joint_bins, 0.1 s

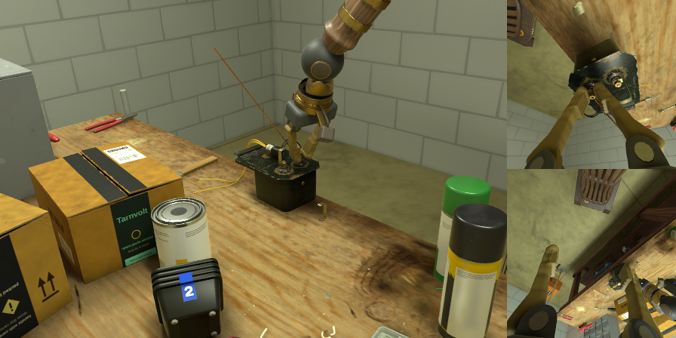R joints 130 11 80 98 128 84 -99, 363 22 379, 0 0 -100, 0 100 0, 100. L joints 120 27 11 86 -11 -23 -53, 566 304 106, 26 -25 -93, 66 75 -1, 9. Torso joints 458. Camera 322 1119 468, 36 -83 -42, -93 -37 -6

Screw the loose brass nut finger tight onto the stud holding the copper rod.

128 128 128 128 128 128 128 255 128 128 128 128 128 128 128 20 128
